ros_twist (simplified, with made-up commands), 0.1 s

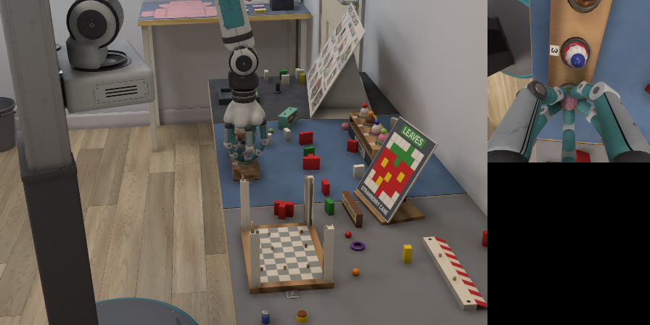R 385 -96 58, 0 0 -100, 48 -88 0, 19, tips 0 -17 145, 17 -5 146, 10 15 146, -10 15 146, -16 -6 146. Base. Camera -121 -1567 756, 29 86 -42, 94 -33 -3

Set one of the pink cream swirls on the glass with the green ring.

twist: {linear: {x: 0.000, y: -0.008, z: -0.021}, angular: {x: 0.00, y: 0.00, z: 0.00}}
gripper: {position: 0.004}
thumb: {thumb_x: 0.000, thumb_y: 0.000, thumb_z: 0.000}
index: {index_x: 0.000, index_y: 0.000, index_z: 0.000}
middle: {middle_x: 0.000, middle_y: 0.000, middle_z: 0.000}
ring: {ring_x: 0.000, ring_y: 0.000, ring_z: 0.000}
little: {little_x: 0.000, little_y: 0.000, little_z: 0.000}
cmd_vel: {linear: {x: 0.000, y: 0.000}, angular: {z: 0.00}}
